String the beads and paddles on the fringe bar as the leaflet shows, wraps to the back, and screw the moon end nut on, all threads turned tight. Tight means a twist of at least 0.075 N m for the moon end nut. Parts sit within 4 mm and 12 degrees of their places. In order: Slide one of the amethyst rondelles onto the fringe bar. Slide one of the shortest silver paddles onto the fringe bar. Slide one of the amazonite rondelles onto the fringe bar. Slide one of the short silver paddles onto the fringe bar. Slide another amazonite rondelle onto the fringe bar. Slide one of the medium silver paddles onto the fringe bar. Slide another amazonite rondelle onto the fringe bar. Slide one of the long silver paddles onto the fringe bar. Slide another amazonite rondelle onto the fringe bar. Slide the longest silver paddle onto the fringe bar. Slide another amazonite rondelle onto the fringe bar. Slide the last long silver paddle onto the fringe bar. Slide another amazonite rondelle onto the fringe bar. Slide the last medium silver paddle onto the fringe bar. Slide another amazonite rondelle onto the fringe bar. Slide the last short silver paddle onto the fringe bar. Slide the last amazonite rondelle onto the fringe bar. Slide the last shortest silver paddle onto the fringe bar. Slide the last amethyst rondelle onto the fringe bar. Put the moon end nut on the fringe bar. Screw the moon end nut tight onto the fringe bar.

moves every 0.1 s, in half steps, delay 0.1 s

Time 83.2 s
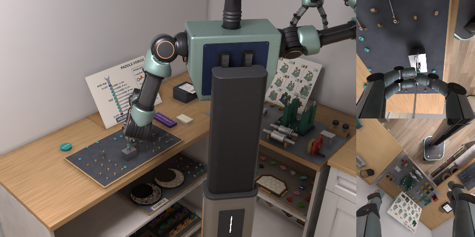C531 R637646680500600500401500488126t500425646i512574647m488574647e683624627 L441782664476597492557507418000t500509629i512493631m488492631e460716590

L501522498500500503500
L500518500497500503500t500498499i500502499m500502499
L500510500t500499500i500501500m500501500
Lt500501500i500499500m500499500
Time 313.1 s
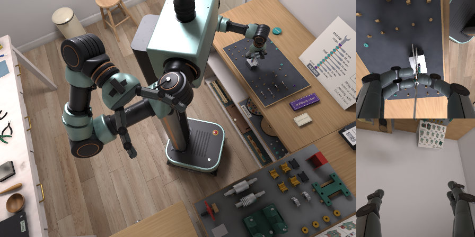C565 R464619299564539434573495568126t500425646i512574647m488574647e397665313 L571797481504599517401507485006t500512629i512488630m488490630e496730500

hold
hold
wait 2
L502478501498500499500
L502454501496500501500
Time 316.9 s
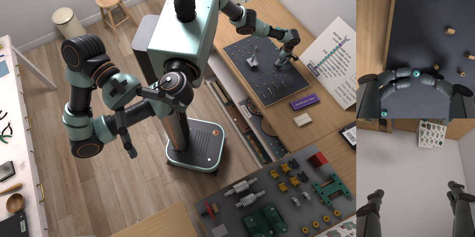C565 R464619299564539434573495568126t500425646i512574647m488574647e397665313 L616823483500600500420500440014t500516629i512485630m488485630e548723477

Lt500496500i500505500m500505500
Lm500505500
Lt500502500i500499500m500505500
Li500499500m500505500
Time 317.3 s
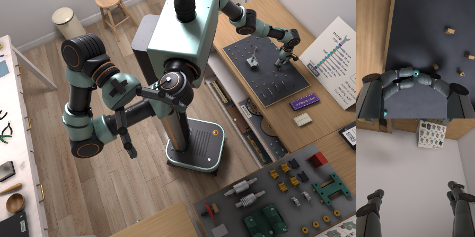C565 R464619299564539434573495568126t500425646i512574647m488574647e397665313 L616823483500600500420500440006t500512630i512488631m488490630e548723477

Lm500505500
Lt500498500i500502500m500500499
hold
hold
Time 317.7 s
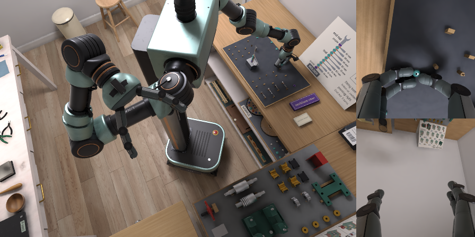C565 R464619299564539434573495568126t500425646i512574647m488574647e397665313 L616823483500600500420500440006t500514629i512488630m488494630e548723477

Lt500498499m500499500
hold
Li500502499
hold
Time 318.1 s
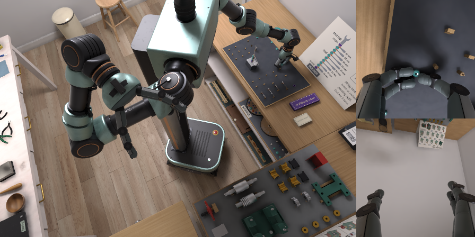C565 R464619299564539434573495568126t500425646i512574647m488574647e397665313 L616823483500600500420500440005t500512629i512488630m488493629e548723477

L500498500
L500486500500498500500
L498468501
L487450502498494499500
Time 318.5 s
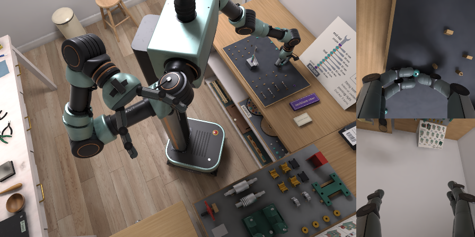C565 R464619299564539434573495568126t500425646i512574647m488574647e397665313 L616821482500600500420500439005t500512629i512489630m488493629e547724477

L474438503498490499500
L461432503500486500500
L452428500500484500500
L446430500500482500500
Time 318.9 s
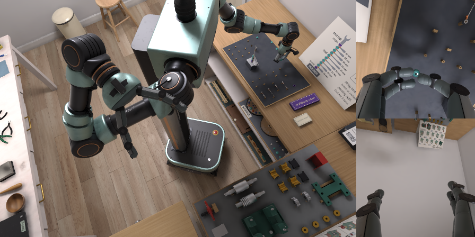C565 R464619299564539434574495568126t500425646i512574647m488574647e397665313 L610809483500600500425500434004t500512629i512489630m488493629e535729485

L443432502499482502500
L441432501499482502500
L441432501499482502500
L441434503499482502500
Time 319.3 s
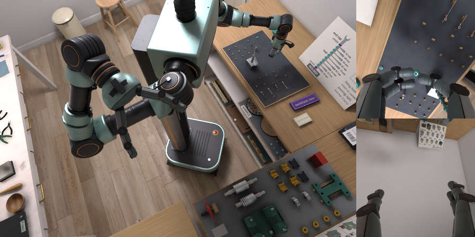C565 R464619299564539434574495568126t500425646i512574647m488574647e397665313 L598795483501600500434501425004t500512629i512489630m488493629e522729497

L441434503499482502500
L439438502500480500500
L435442501498480499500
L429450501498480501500
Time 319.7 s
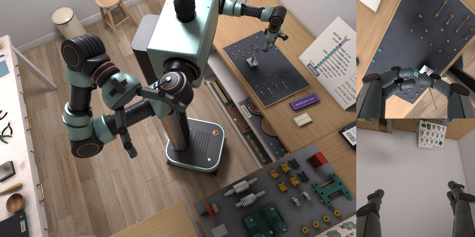C565 R464619299564539434574495568126t500425646i512574647m488574647e397665313 L586781483501600501445501416004t500512629i512489630m488493629e513721512

L424460502499482502500
L433476501499484502500
L452494498498490501500
L473502498498494501500
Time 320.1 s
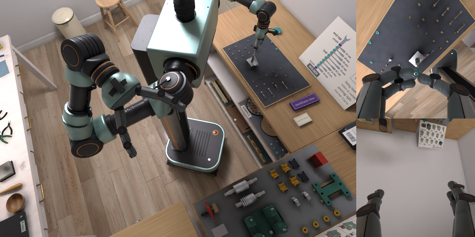C565 R464619299564539434573495568126t500425646i512574647m488574647e397665313 L572775484501600501454501411004t500512629i512489630m488493629e509703529

L489504501
hold
hold
hold
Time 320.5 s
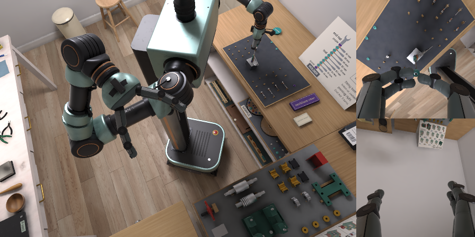C565 R464619299564539434573495568126t500425646i512574647m488574647e397665313 L569775484500600499457500410004t500512629i512489630m488493629e509698532

hold
L501508498
L501518498
L499528498
L500534500502500501500
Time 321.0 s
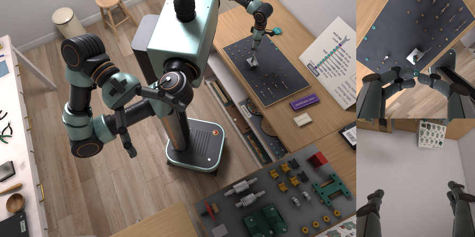C565 R464619299564539434573495568126t500425646i512574647m488574647e397665313 L569777484500600499457499410004t500512629i512489630m488493629e507701530

L502550501
L499564502
L498560501
L498544499
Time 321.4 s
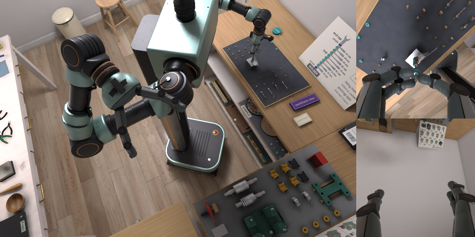C565 R464619299564539434573495568126t500425646i512574647m488574647e397665313 L569787484500600500457500410004t500512629i512489630m488493629e501713522

L500524500
hold
L502500501
hold
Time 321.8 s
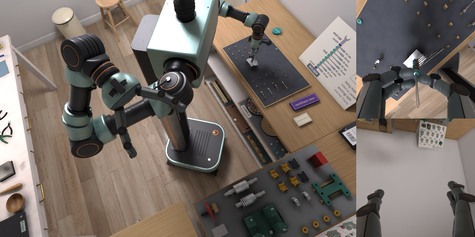C565 R464619299564539434573495568126t500425646i512574647m488574647e397665313 L568794484500600500457500410004t500512629i512489630m488493629e499718517

hold
L500500500
Lt500499500
Li500501500
Lt500501500i500499500m500499500
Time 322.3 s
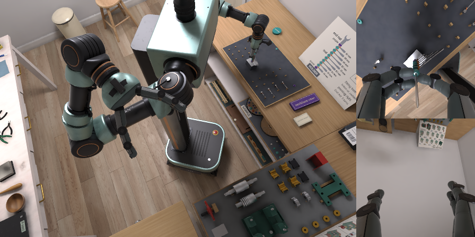C565 R464619299564539434573495568126t500425646i512574647m488574647e397665313 L569794484500600500457500410005t500512629i512489630m488493629e499718517

Lt500502500i500498500m500497500
Lt500504500i500496500m500496500
Lt500505500i500495500m500495500
Li500497500m500493501
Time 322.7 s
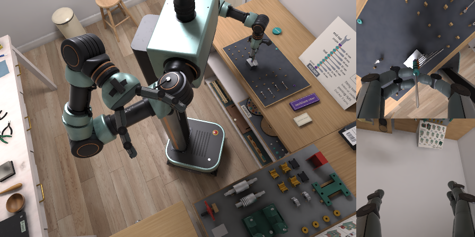C565 R464619299564539434573495568126t500425646i512574647m488574647e397665313 L569794484500600500457500410007t500513629i512487630m488491629e499718517

Li500498500
hold
hold
hold
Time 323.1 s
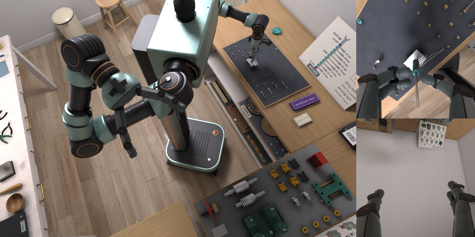C565 R464619299564539434573495568126t500425646i512574647m488574647e397665313 L569794484500600500457500410017t500518629i512483630m488484630e499718517

hold
L502476501
L502452499m500499500
L501426498
L501416498t500496500i500504500m500503500
L502426494t500498500i500501500m500501500
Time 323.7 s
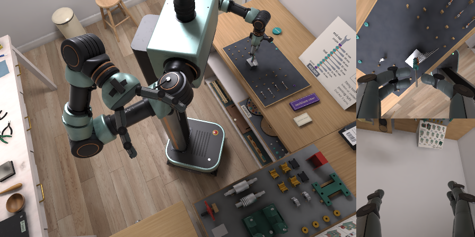C565 R464619299564539434573495568126t500425646i512574647m488574647e397665313 L569785484500600500457500410018t500518629i512483630m488483630e502711523

L506450487499504502500t500497500i500503500m500503500
L514478469499512502500t500499500i500501500m500501500
L523498453500518500500
L526510441502522501500
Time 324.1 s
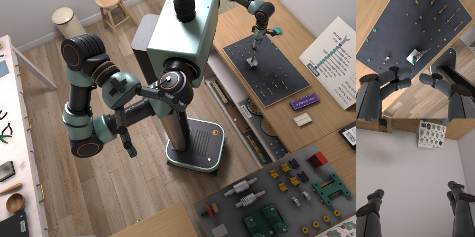C565 R464619299564539434573495568126t500425646i512574647m488574647e397665313 L570774481500600500453500412012t500515629i512486630m488486630e508705528

L530524434504528501500t500499499i500501499m500501499
L531538432504530501500i500501500m500501500
L533552426502532501500
L533562426502536501500i500501500
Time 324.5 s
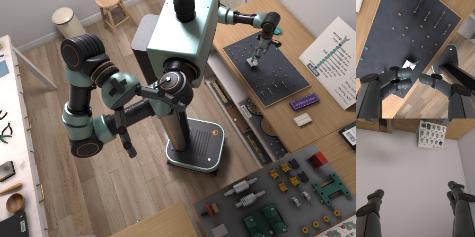C565 R464619299564539434574495568126t500425646i512574647m488574647e397665313 L576779468499600501438501422011t500514629i512486630m488486630e506730501

L534572422504538499500m500501500
L533574426504538499500t500501501m500500501
L533576426502538499500t500500501
L534576429502538499500
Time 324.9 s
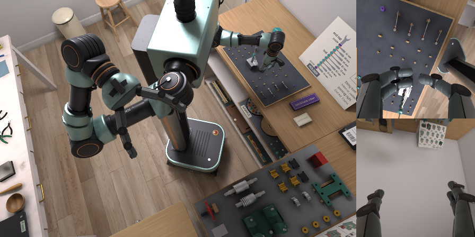C565 R464619299564539434574495568126t500425646i512574647m488574647e397665313 L583793452499600504419501441010t500514629i512487630m488487630e508739473

L531580432502536499500
L528578442503534497500
L518568460501526496500
L511548478501516498500
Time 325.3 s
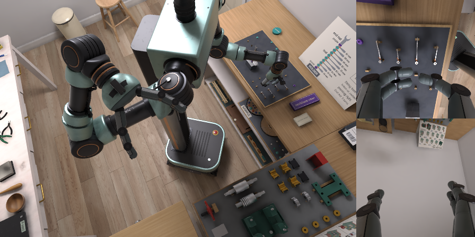C565 R464619299564539434573495568126t500425646i512574647m488574647e397665313 L589808439500600506408502461010t500514629i512487630m488486631e514739456

L504530493501508498500
L500514500
L499504502498500499500
hold
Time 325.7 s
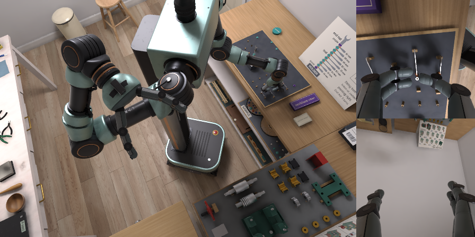C565 R464619299564539434573495568126t500425646i512574647m488574647e397665313 L591817434502600507404504472010t500514629i512487630m488486631e517738453

hold
L499508502
L499516502
L499518502
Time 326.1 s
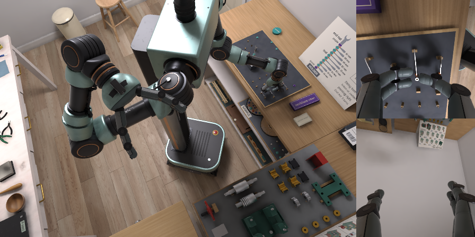C565 R464619299564539434573495568126t500425646i512574647m488574647e397665313 L591818434502600506404503472010t500514629i512487630m488486631e517738453

L499514502
L499508502
hold
hold
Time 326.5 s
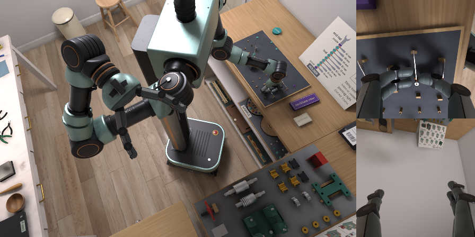C565 R464619299564539434573495568126t500425646i512574647m488574647e397665313 L591821434502600506404503471010t500514629i512487630m488486631e518738453

Lt500496500i500504500m500505499
Lt500495500m500506499
Li500504500
Lt500496500i500504500m500505500
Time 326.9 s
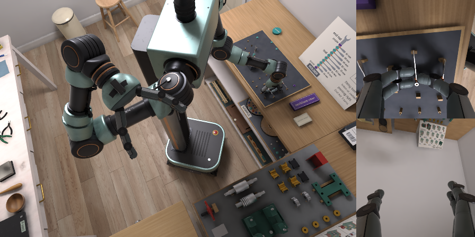C565 R464619299564539434573495568126t500425646i512574647m488574647e397665313 L591821434502600506404503471005t500511629i512490630m488490631e518738453

Lt500497500i500504500m500505500
Lt500501500i500499500m500500499
Lt500499498i500501499m500501498
Lt500498497
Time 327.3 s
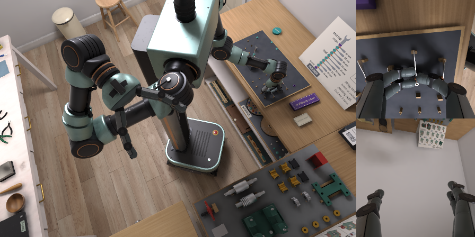C565 R464619299564539434573495568126t500425646i512574647m488574647e397665313 L591821434502600506404503471001t500510630i512492631m488493631e518738453

Lt500497498i500503499m500502499
hold
hold
L499484502
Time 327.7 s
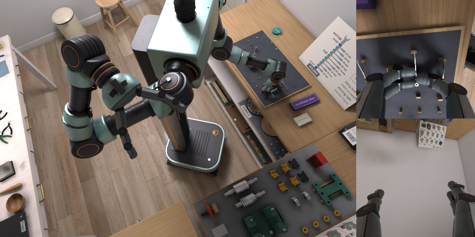C565 R464619299564539434573495568126t500425646i512574647m488574647e397665313 L591821434502600506404503471000t500509629i512492630m488492630e518738453

L499466504
L492444519501502498500
L485426537
L478418554
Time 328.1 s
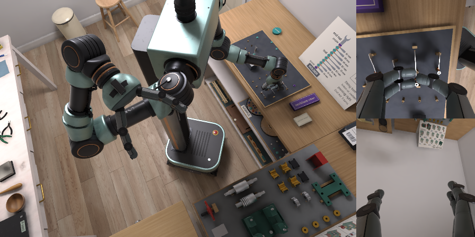C565 R464619299564539434573495568126t500425646i512574647m488574647e397665313 L590815436502600506404504472000t500509629i512493630m488492630e515738454

L475418561500502500500
L472424567
L471426569500502500500
L472426571501502498500
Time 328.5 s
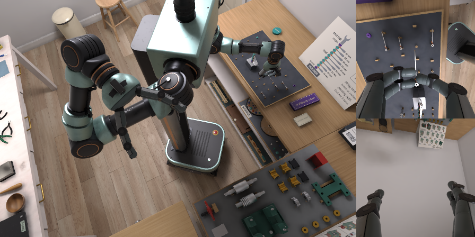C565 R464619299564539434573495568126t500425646i512574647m488574647e397665313 L585798447503600506404505473000t500509629i512493630m488492630e507740466

L472426573
L469432574502502501500
L469438576
L468450578500502500500
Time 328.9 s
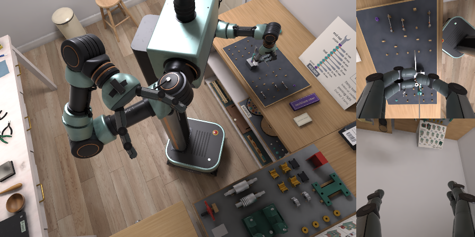C565 R464619299564539434573495568126t500425646i512574647m488574647e397665313 L578781464505600507403506475000t500509629i512493630m488492630e503736487

L469466574500502500500
L474484559500502500500
L484496539
L492502519
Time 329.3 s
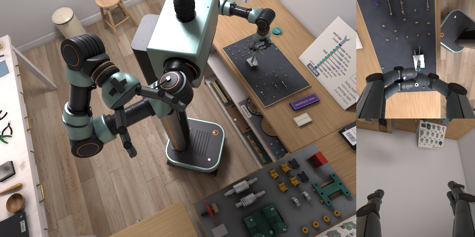C565 R464619299564539434573495568126t500425646i512574647m488574647e397665313 L573776477506600507403507476000t500509629i512493630m488492630e503719516

L498504506
hold
hold
hold
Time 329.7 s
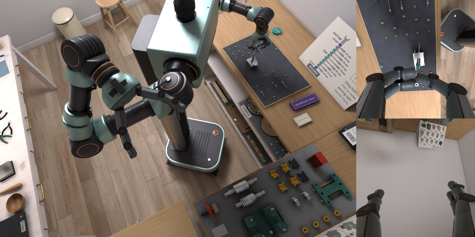C565 R464619299564539434573495568126t500425646i512574647m488574647e397665313 L572776480505600507403507476000t500509629i512493630m488492630e503715520

L499500502
hold
hold
L500508500
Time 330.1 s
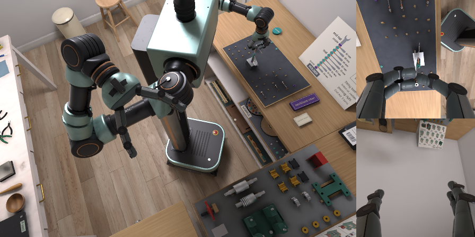C565 R464619299564539434573495568126t500425646i512574647m488574647e397665313 L572776480505600507403507476000t500509629i512493630m488492630e503714521

L500516500
L500522500
L500528500504502501500t500498500i500502498
L500546500508502502500
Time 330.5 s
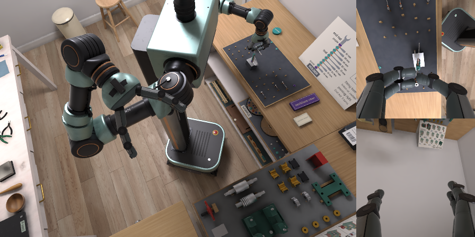C565 R464619299564539434573495568126t500425646i512574647m488574647e397665313 L572780480505600507403507476000t500509629i512493630m488492630e502717519

L500560500511502503500
L498556499514502502500
L498542499512502502500
L500524500
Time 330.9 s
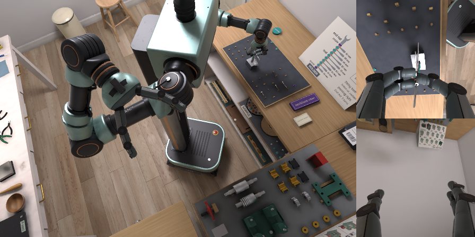C565 R464619299564539434573495568126t500425646i512574647m488574647e397665313 L572790480504599514403507478000t500509630i512493629m488492630e498727505

L502510501502500501500
L501502502
hold
hold
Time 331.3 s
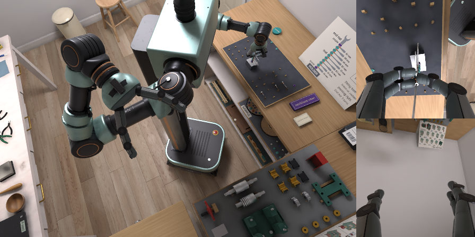C565 R464619299564539434573495568126t500425646i512574647m488574647e397665313 L572793481503599517403507478000t500509630i512493629m488492630e497729501

hold
Li500501499
Lt500499500i500501500m500501500
Lt500501500i500499500m500499500
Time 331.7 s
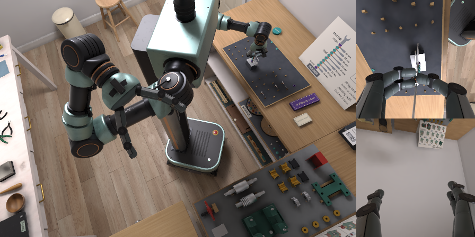C565 R464619299564539434573495568126t500425646i512574647m488574647e397665313 L572793481503599517403507478000t500509630i512493629m488492630e497729501

Lt500502500i500498500m500498500
Lt500504500i500496500m500496500
Lt500505500i500495500m500495500
hold
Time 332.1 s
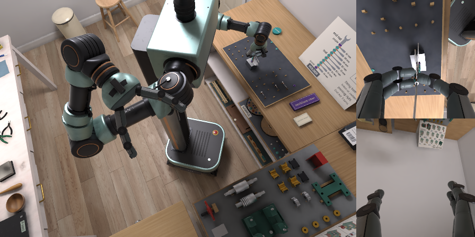C565 R464619299564539434573495568126t500425646i512574647m488574647e397665313 L572793481503599517403507478005t500512630i512490630m488490630e497729501

Li500497501m500497500
hold
hold
Li500499500
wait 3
L500478500498500501500
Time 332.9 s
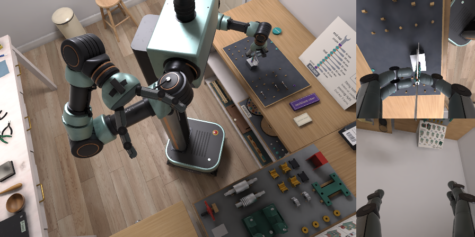C565 R464619299564539434573495568126t500425646i512574647m488574647e397665313 L572793481503599517403507478012t500515630i512486630m488486631e497729501

L501456498494500500500
L502430501489500501500
L502418501489500503500t500503500i500497500m500497500
L503428503491500503500
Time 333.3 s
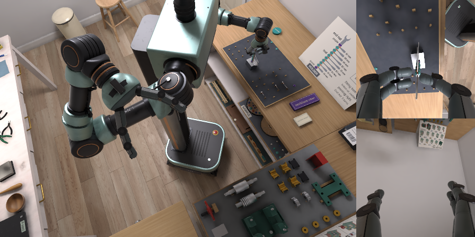C565 R464619299564539434573495568126t500425646i512574647m488574647e397665313 L572785480503599513403506478013t500515630i512486630m488486631e500725509

L508452507491498502500
L530476524493492502500
L554496543496484501500
L571520557496480501500
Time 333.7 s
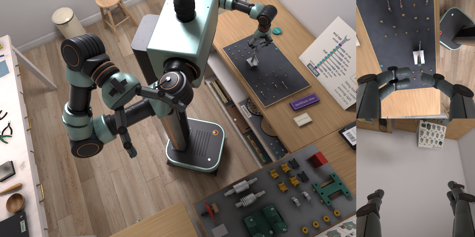C565 R464619299564539434573495568126t500425646i512574647m488574647e397665313 L574774482501600507403503476018t500518630i512483630m488483631e508713522

L574538560496480501500
L572552559498480499500
L569558556498480499500
L567562556498478499500
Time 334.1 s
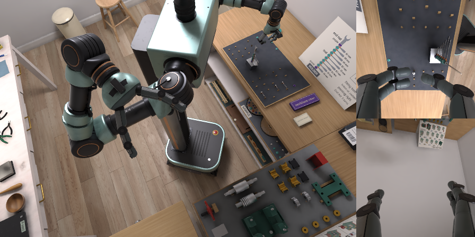C565 R464619299564539434573495568126t500425646i512574647m488574647e397665313 L589781494500600504408501461018t500518630i512483630m488483631e516714519

L565564553499478498500
L564566553499480498500
L560568551499480498500
L551566545499482498500
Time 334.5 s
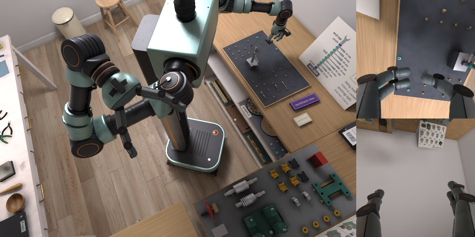C565 R464619299564539434573495568126t500425646i512574647m488574647e397665313 L603795506499600501415500447018t500518630i512483630m488483631e526720509

L542562535501486498500
L532554524501488498500
L519544514501492498500
L507528506
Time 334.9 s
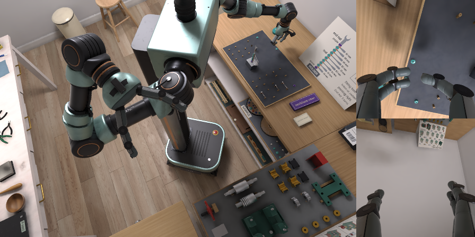C565 R464619299564539434573495568126t500425646i512574647m488574647e397665313 L612806513499600500421499439018t500518630i512483630m488483631e541719499

L500512500
hold
hold
hold
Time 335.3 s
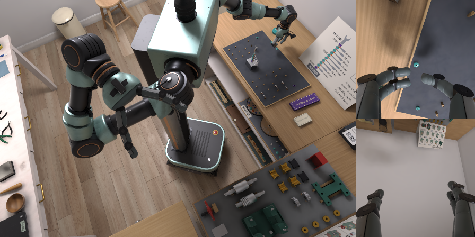C565 R464619299564539434573495568126t500425646i512574647m488574647e397665313 L614811514500600500423500437018t500518630i512483630m488483631e545718496

hold
L500500500
R498510499e500510500 L500510500e500510500
R498526499e500526500 L500524500e500526500
